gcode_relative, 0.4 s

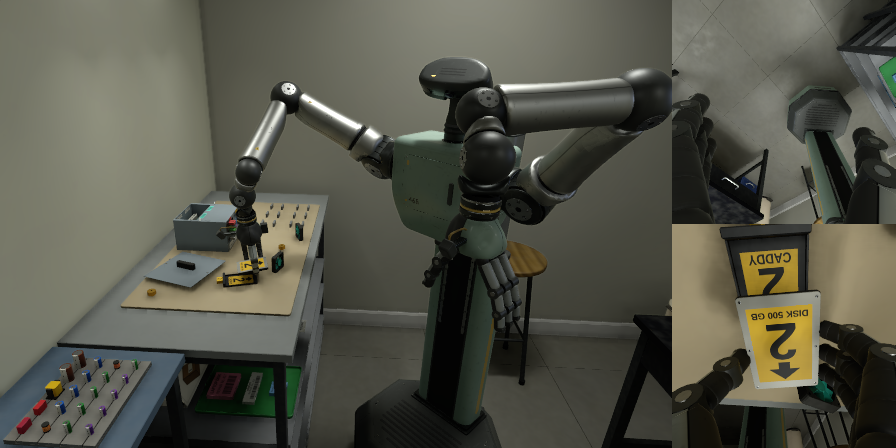R 435 -428 64, -13 -3 -99, -45 -89 8, 61, tips 0 -40 145, 23 38 147, 0 38 147, -23 38 147. L 494 341 331, 0 0 -100, 0 -100 0, 126, tips 0 76 145, 23 -74 147, 0 -74 147, -23 -74 147. Base. Camera 1075 659 718, -62 -68 -39, -75 67 2

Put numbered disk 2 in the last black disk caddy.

T1 G91 G1 X18.3 Y-8.7 Z-8.2 A-0.4 B-0.1 C-0.3 S45.9
T2 G91 G1 X0.2 Y0.4 Z-0.2
